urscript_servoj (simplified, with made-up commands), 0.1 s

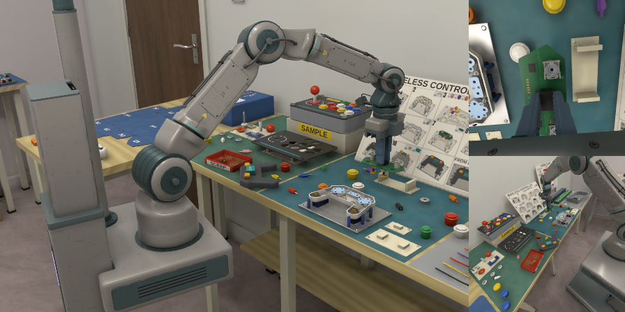R joints -8 42 -21 76 15 64 63, 667 -46 107, 1 -1 -100, 97 22 1, 15. Torso joints 439. Base. Camera -228 -1049 649, 38 85 -37, 90 -43 -5
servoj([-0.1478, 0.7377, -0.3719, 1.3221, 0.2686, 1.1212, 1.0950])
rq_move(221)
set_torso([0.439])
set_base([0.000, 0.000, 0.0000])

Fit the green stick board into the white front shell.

servoj([-0.1630, 0.6156, -0.3856, 1.5447, 0.2481, 1.0262, 1.0578])
rq_move(238)
set_base([0.000, 0.000, 0.0001])
